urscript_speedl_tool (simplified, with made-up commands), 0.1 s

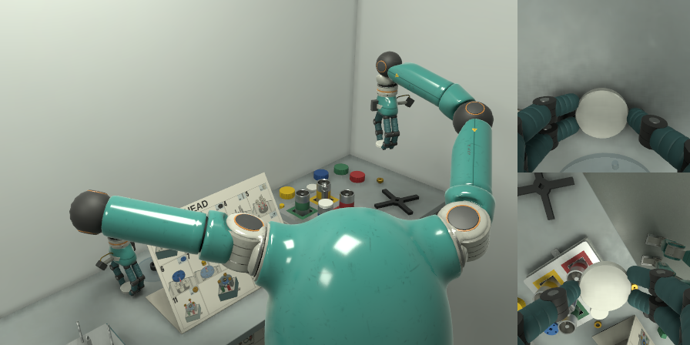R 355 649 1425, 1 100 -2, 21 -3 -98, 40, tips 0 -29 145, 12 28 147, -12 28 146. L -413 963 1171, 0 100 0, -78 0 63, 40, tips 0 29 145, 12 -29 146, -12 -29 146. Base. Camera 979, -2 46 89, 100 4 0

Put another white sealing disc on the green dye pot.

right: speedl(in_tool([0.000, 0.000, 0.000, 0.00, 0.00, 0.00]), a=5)
right: rq_move(206)
right: set_thumb([0.000, 0.000, 0.000])
right: set_index([0.000, 0.000, 0.000])
right: set_middle([0.000, 0.000, 0.000])
left: speedl(in_tool([0.000, 0.000, 0.000, 0.00, 0.00, 0.00]), a=5)
left: rq_move(208)
left: set_thumb([0.000, 0.010, 0.010])
left: set_index([0.000, 0.010, 0.004])
left: set_middle([0.000, 0.000, 0.000])
set_base([0.000, 0.000, 0.00])
